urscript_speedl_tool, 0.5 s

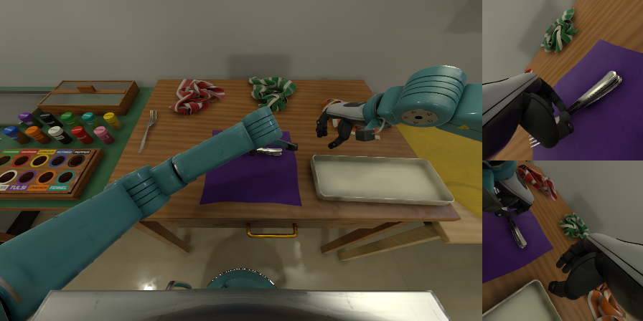R 235 363 328, 0 100 0, -34 0 94, 28, tips 15 25 124, 21 68 125, 4 68 125. L 28 452 364, -12 99 -1, 4 0 -100, 0, tips 18 -36 106, 19 -52 108, 7 -44 67. Base. Head 0 55. Camera 1291, 0 82 57, 100 0 0

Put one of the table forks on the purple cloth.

speedl(in_tool([0.000, 0.000, 0.000, 0.00, 0.00, 0.00]), a=5) # right
rq_move(182) # right
set_thumb([0.000, 0.000, 0.000]) # right
set_index([0.000, 0.000, 0.000]) # right
set_middle([0.000, 0.000, 0.000]) # right
speedl(in_tool([0.000, 0.000, 0.000, 0.00, 0.00, 0.00]), a=5) # left
rq_move(228) # left
set_thumb([0.002, 0.020, 0.002]) # left
set_index([-0.002, -0.028, 0.000]) # left
set_middle([0.000, 0.000, 0.004]) # left
set_base([0.000, 0.000, 0.000])
set_head([0.00, 0.00])
